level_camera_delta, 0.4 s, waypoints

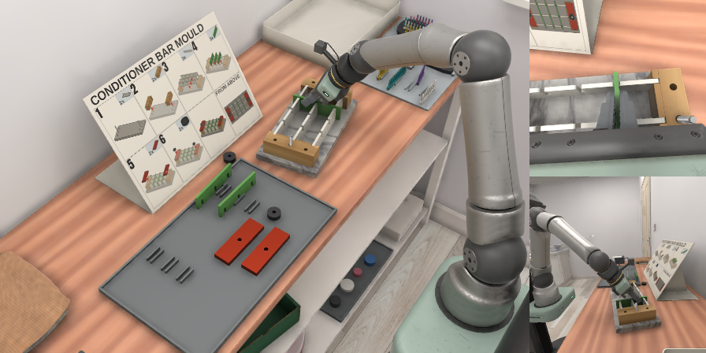R 109 1003 1227, -56 79 26, 42 0 91, 5. Camera 1062, 0 72 69, 100 0 0

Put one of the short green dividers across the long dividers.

R500503500500500501495
